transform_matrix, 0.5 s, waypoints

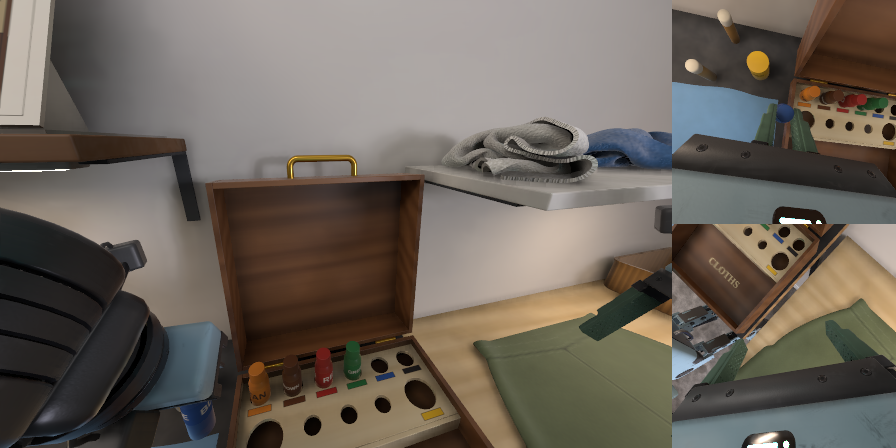R 350 -336 179, 21 40 -89, 88 -47 -1, 110. L 424 117 150, 49 2 -87, 4 -100 0, 21. Base. Head -9 20. Camera 238 -14 395, 93 -14 -34, -15 -99 0
right matrix: 0.425 0.881 0.209 0.350 0.785 -0.474 0.400 -0.336 0.451 -0.006 -0.893 0.179; gripper: 0.110
left matrix: 0.870 0.045 0.492 0.424 0.041 -0.999 0.019 0.117 0.492 0.004 -0.870 0.150; gripper: 0.021
base: 0.000 0.000 0.000
head: -0.149 0.350

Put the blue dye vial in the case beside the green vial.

right matrix: 0.425 0.881 0.209 0.350 0.784 -0.474 0.401 -0.336 0.452 -0.006 -0.892 0.179
left matrix: 0.862 -0.077 0.500 0.445 -0.061 -0.997 -0.049 -0.080 0.503 0.012 -0.864 0.143; gripper: 0.016
